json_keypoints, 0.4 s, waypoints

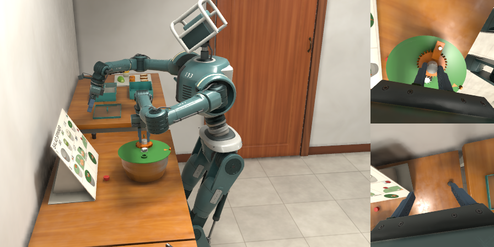R 552 -277 219, 35 -3 -94, -10 -100 0, 90. L 334 54 154, 0 1 -100, -100 8 0, 26. Base. Camera 641 1868 1007, -25 -89 -39, -96 27 0
{"right": {"points": [510.8, -273.4, 331.6, 557.5, -222.3, 219.1, 547.0, -332.1, 219.0]}, "left": {"points": [334.1, 53.2, 273.7, 310.7, 56.3, 153.8, 356.8, 52.4, 153.6]}, "base": [0.0, 0.0, 0.000]}

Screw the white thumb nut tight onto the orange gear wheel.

{"right": {"points": [510.9, -273.5, 331.3, 557.6, -222.4, 218.8, 547.1, -332.3, 218.7]}, "left": {"points": [333.4, 52.7, 273.7, 302.3, 56.4, 153.8, 363.5, 51.3, 153.5]}, "base": [-0.1, 0.2, 0.000]}
